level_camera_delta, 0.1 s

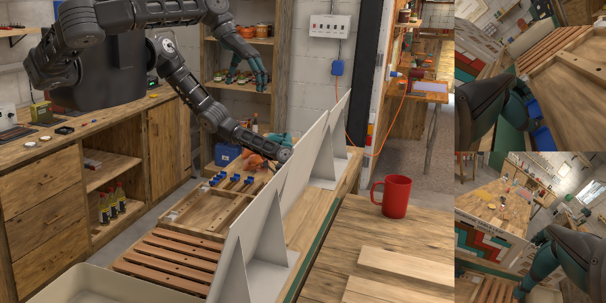R 56 276 1266, 0 100 0, 81 0 -58, 96, tips 15 -12 123, 21 106 124, 4 106 125, -13 107 122. L 166 799 1456, -4 100 -9, 41 10 90, 46, tips 14 -15 124, 24 -76 125, 6 -76 125, -10 -43 56. Base. Camera 866, 1 35 93, 100 -2 0

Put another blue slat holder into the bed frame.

L500490499500500500503t500501500i500499500m500499500r500500500 B500500500
